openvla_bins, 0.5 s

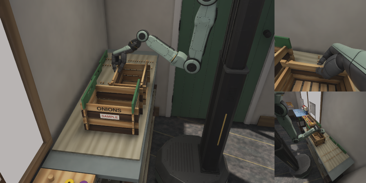R -124 -136 1486, -16 97 20, -93 -21 29, 0, tips 19 45 148, 23 68 151, 8 52 79, -13 46 71. Base. Camera 948, -1 -81 -58

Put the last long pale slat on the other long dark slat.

128 129 129 128 128 128 0 127 114 132 127 142 133 128 128 128 128 128 128 128 128 128
